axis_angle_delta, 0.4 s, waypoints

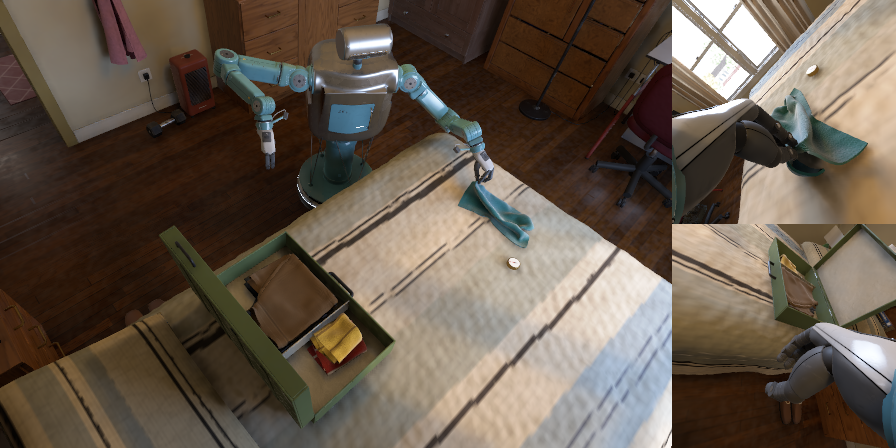R 467 -376 192, -7 0 -100, 100 0 -7, 36, tips 15 21 124, 21 72 125, 4 72 125. L 545 524 113, 11 8 -99, -80 -58 -14, 0, tips 15 -38 125, 24 -50 126, 5 -52 125. Base. Camera 1731 -353 1409, -60 13 -79, 12 99 7

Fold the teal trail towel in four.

right position: -0.1 0.0 0.0; rotation: 0.28 0.43 0.86 0.1; gripper: 3.7; thumb: 0.0 -0.1 0.0; index: -0.1 0.1 0.0; middle: 0.0 0.1 0.0
left position: 3.3 -2.8 0.0; rotation: -0.54 -0.30 -0.78 0.5; thumb: 0.2 -2.2 -0.8; index: -0.5 1.5 -0.6; middle: 0.0 0.5 -0.2
base: 0.4 -1.2 3.9
